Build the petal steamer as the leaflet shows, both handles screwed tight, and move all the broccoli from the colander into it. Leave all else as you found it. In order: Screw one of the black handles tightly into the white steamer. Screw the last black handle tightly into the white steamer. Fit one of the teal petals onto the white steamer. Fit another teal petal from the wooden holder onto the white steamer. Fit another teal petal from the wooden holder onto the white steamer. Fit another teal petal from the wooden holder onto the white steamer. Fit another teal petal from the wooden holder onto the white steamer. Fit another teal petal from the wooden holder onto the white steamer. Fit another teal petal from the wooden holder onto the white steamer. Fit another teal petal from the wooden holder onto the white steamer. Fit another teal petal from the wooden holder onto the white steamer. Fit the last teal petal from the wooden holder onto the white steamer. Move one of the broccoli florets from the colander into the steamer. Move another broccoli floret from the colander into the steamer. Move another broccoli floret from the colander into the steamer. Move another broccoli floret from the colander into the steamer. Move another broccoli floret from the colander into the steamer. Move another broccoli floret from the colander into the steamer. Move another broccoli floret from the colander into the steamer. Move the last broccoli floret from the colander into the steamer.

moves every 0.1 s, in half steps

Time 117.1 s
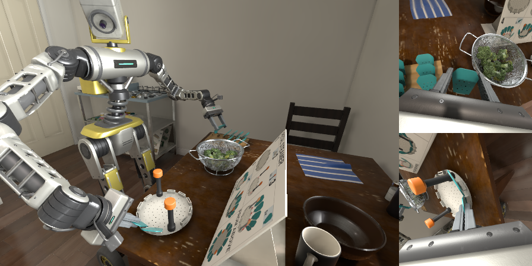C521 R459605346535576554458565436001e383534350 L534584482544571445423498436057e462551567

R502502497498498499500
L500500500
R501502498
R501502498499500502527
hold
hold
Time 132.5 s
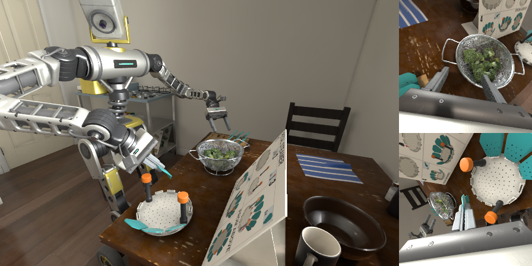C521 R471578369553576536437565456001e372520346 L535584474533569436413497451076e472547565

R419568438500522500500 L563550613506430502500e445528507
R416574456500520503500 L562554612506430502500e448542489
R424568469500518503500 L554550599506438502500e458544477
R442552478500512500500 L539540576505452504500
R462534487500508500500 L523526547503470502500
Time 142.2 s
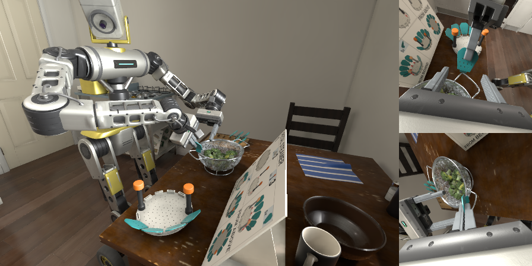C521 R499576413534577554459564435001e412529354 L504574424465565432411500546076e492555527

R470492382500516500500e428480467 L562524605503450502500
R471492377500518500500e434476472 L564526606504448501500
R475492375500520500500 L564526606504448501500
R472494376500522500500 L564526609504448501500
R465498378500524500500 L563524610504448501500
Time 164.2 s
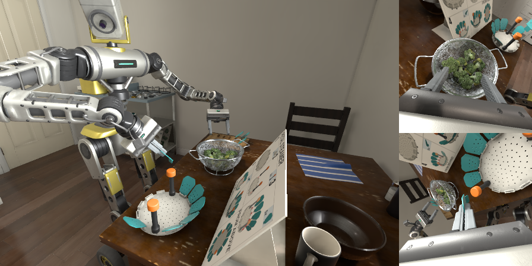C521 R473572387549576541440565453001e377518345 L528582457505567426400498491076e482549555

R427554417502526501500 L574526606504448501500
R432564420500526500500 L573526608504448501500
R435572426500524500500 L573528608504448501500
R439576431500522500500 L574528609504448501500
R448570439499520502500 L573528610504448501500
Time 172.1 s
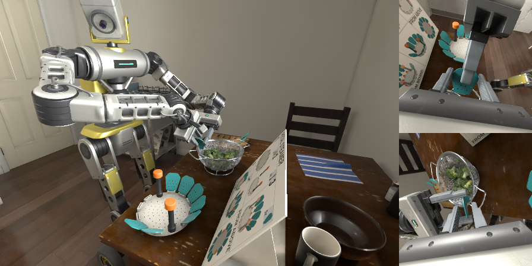C521 R502575420534576555461565435028e419524356 L501575418460564434414500551057e493555518

R506514509
R502504501
hold
hold
R500500500500500500472
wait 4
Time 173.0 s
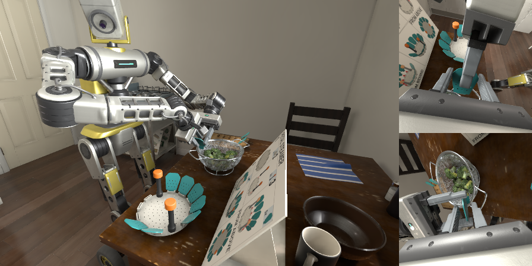C521 R503576421534576555461565435026e421525357 L501575418460564434414500551057e493555519

hold
hold
hold
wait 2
L500500500500502500519
hold
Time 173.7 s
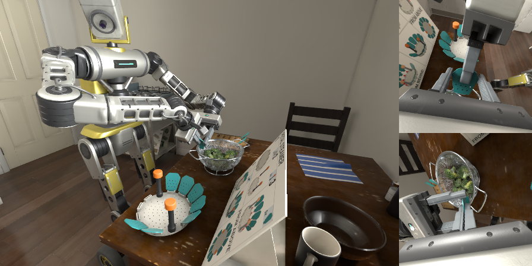C521 R503576421534576555460565435001e421525357 L501575418461564434414500551059e493555519

hold
hold
R491498489 L506494509500498500500
R478494466500504500500 L518484526500494500500
R460482443500510500500 L539480548502480501500
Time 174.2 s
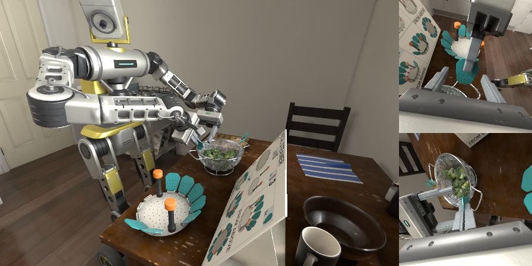C521 R500575418535576555460565435001e417524355 L503574420462564433413500550076e493554521

R442464428500518500500 L562488570504460501500
R430460416500524500500 L578498587504446501500
R424470410500528500500e388462463 L584504591504442501500
R422488406500528500500 L584510591504440501500
R421506405500528500500 L584514591504440501500
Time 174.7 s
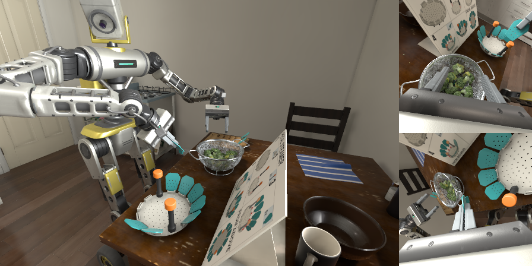C521 R480568392547576544446565447001e389517345 L525574445500567426400498499076e489550544

R421526408499528502500 L585520594503440502500
R426542411499526502500 L585526594505440504500e468488554
R431558415500524500500 L583532593506440502500e470494540
R433568419500524500500 L583536593506440499500e473498530
R435576423500522500500 L580540593504440501500
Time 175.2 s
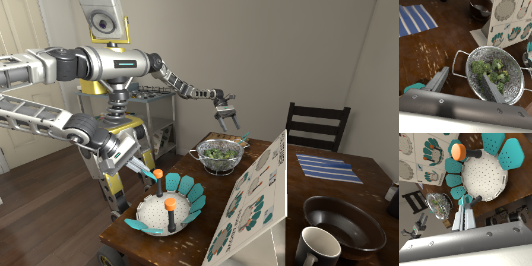C521 R460582369556576532434565461001e364513347 L548582470538570439416498446076e481547558

R440580429499520502500 L579548592506440502500
R448574439497518500500 L577554588506442502500
R463558453498514499500 L575558584504444501500
R477538471500508500500 L563554573504452501500
R489516487 L546544556504462501500
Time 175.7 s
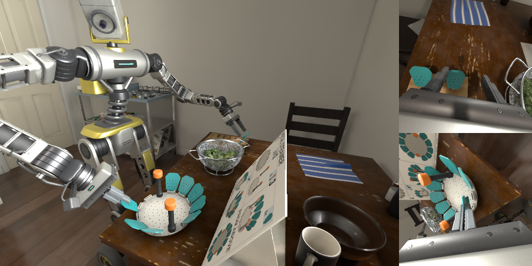C521 R450597357560576524430565469001e358513349 L567595492560572466451500413076e476553556

L528526533503476500500
R500500500 L511512513
hold
hold
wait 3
L501500498
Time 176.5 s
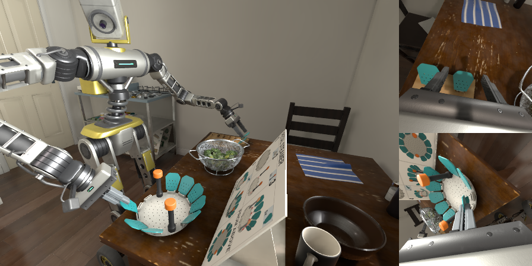C521 R450597357560577524430564469001e358513349 L569597495563572471458500409076e476555553

hold
hold
hold
R500510500 L501520498499498502500
R500520500500502500500 L504540498
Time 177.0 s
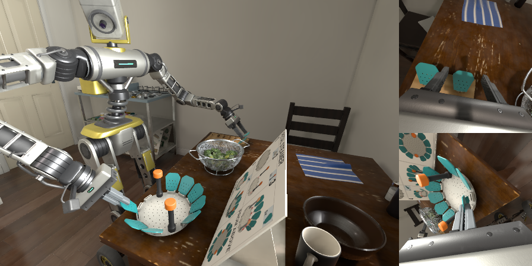C521 R450599357560577524430564469001e358514349 L569601495562573471458500409076e476556552

R500522500 L507548498
R500516500 L507542498
R500508500 L503528500
R502504501
R503502502
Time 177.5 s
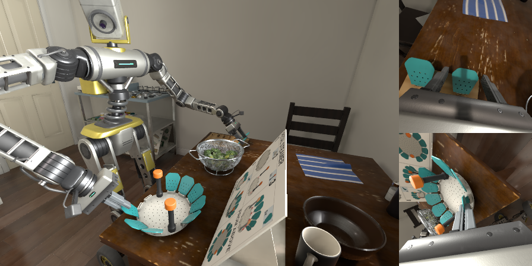C521 R450602357560577524430564470001e360516349 L570608495562573471459500409076e476558549

R503502502
R503504500
R502506501
R502504501
hold
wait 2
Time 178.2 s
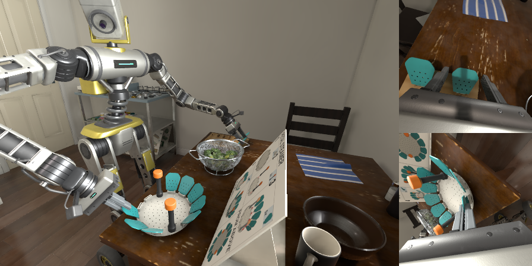C521 R450603357560577523430564470001e360516349 L570608495562573471459500409076e476558549

L500500500500500500476
hold
hold
hold
L500498500
R502506497498496499500 L501486498
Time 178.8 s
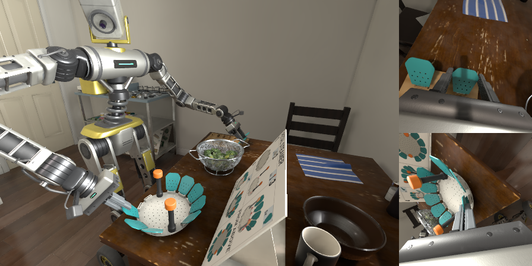C521 R450603357560577524430564469001e360516349 L570607495562573471459500409057e476558549

R505512494498490499500 L502468497
R508512486500480500500 L494446488500506500500
R512506477500468500500 L482434474500514500500
R516502472500462500500 L459434448498530499500
R521502471500460500500e548524495 L438438425496544499500
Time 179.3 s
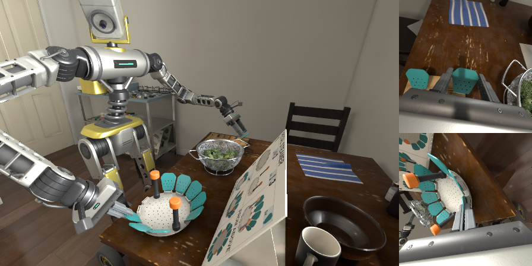C521 R453604352552577538440564453001e366521348 L564592486558572461445500417057e477554554

R523502472500458500500e561524495 L428444415496550499500
R524502473498460499500 L431448418497548500500
R524502478498464499500 L444460431497540500500
R520502483499472502500 L459470450497530500500
R511502491499484502500 L479486475497516500500
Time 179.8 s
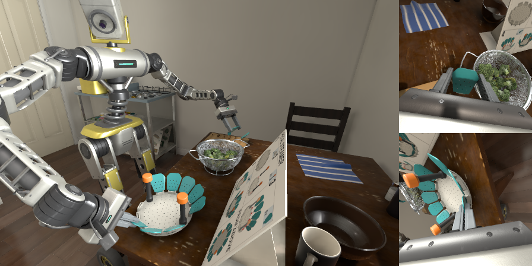C521 R459604346537577552457564437001e382527348 L549581469541571442419498441057e481549556

L493494492
R500502500 L498500499
hold
hold
hold
R500502500500498500527
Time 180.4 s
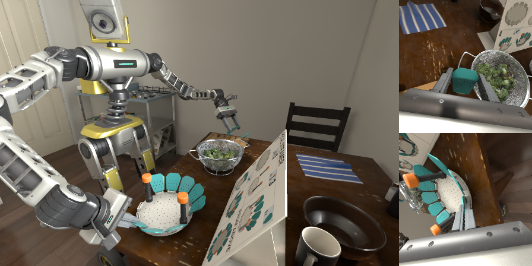C521 R459604346537577552458564436002e383528348 L549581469540570441419498442057e481549556

hold
hold
hold
R496488492 L491496489500508500500
R485470479 L472488470498520499500
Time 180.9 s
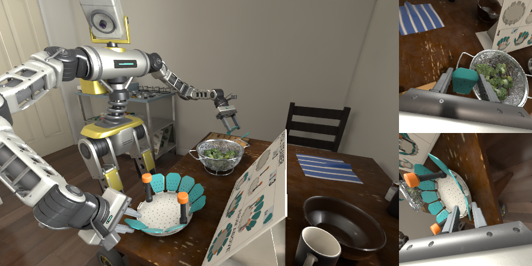C521 R458603345537577553458564436028e383527348 L548580467538570440416498445057e481548556

R491448486 L449478445497536498500
R508428513 L428472422497550498500
R529420546 L414472407496558499500
R542426571500498500500 L410478402496562499500
R552436588e512478494 L409486404496562499500
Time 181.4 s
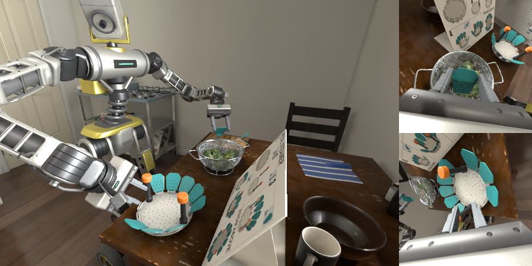C521 R462586352537577553458564435028e378520346 L529574447509568427401498486057e487550548

R556446596502498501500e524484495 L409494404496562499500
R557456601502498501500e537494497 L408502406496564499500
R558466604502498501500e544502500 L408508408494564498500
R559474605e558502502 L422510421496554499500
R558480607500498500500e561502505 L441512442497540500500
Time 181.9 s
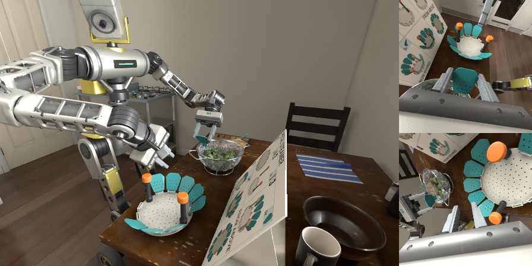C521 R480574382535577553459564435028e388518345 L504575421466565432411500545057e493554525

R558480607e572504510 L464508464498526499500
R558478607502498501500e578502515 L485504487498512499500
R560476604e582500520
R560474601500498500500e584500527
R555490587e579500531
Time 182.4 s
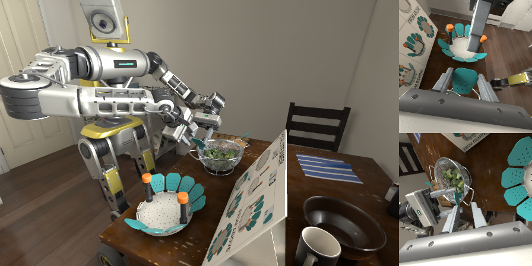C521 R496568410533577554460564434028e410518350 L500576418460564435415500552057e493554519

R542518568e562510530
R529538548e544518527
R521542535
R515530523501500498500
hold
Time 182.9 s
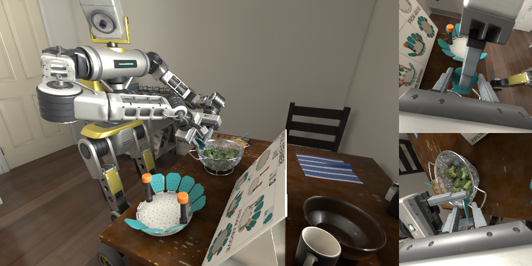C521 R503576421533577555460564434028e421522357 L500576418460564434415500552057e493554519

R500504500
L498500499
R500500500
R500500500500500500472
hold
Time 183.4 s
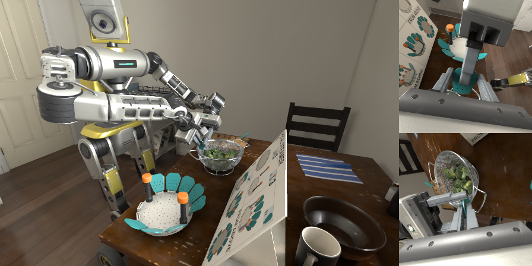C521 R502577421534577554460564434001e421523357 L500576418460564434415500552057e493554519

hold
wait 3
L501500498500500500519
hold
hold
hold
